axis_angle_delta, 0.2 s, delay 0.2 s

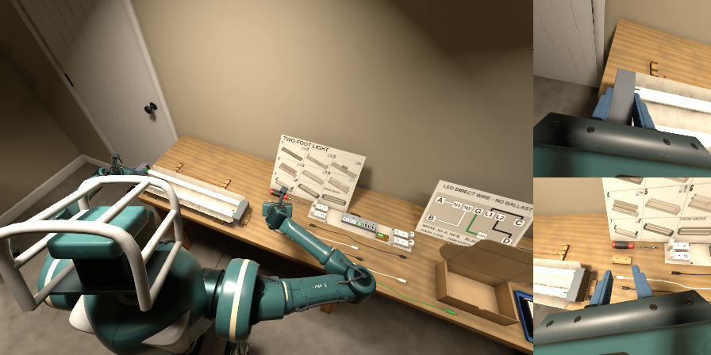R 473 -263 214, 74 4 -68, 7 -100 2, 34. L 654 495 95, 76 -21 -62, -25 -97 2, 33. Base. Camera -102 -292 1050, 65 9 -76, 15 -99 1

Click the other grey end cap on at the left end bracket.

right position: 0.0 0.0 0.0
left position: 0.0 0.0 -0.7; gripper: 0.0
base: 0.0 0.0 0.0
